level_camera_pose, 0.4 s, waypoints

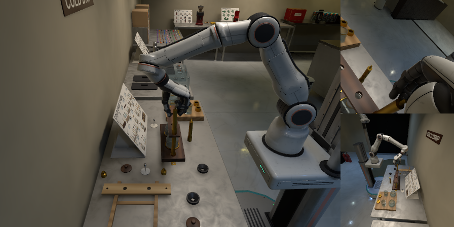R 36 538 880, 0 100 -1, 90 1 44, 30, tips 21 41 177, 33 92 179, 9 92 177, -14 57 94, -30 55 84. Base. Camera 840, 2 53 85, 100 -3 0
R509634470500600499590501544030t500500500i500500500m500500500r500500500l500500500 B500500500

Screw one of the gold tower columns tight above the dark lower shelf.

R509634469500600500524500597030
